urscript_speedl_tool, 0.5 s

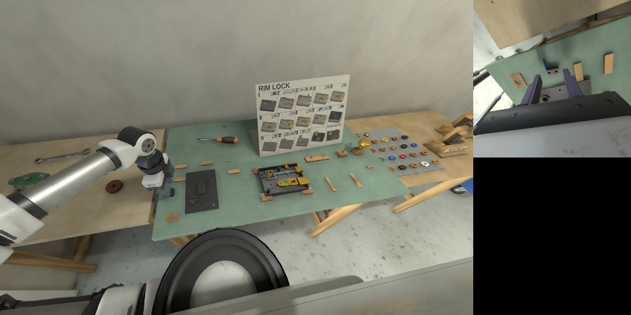R -245 498 282, 0 100 0, -9 0 100, 42. Base. Head -10 50. Camera 550, 0 77 64, 100 0 0

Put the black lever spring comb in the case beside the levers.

speedl(in_tool([-0.002, 0.001, 0.040, 0.00, 0.00, 0.00]), a=5)
rq_move(158)
set_base([0.000, 0.000, 0.000])
set_head([0.00, 0.00])
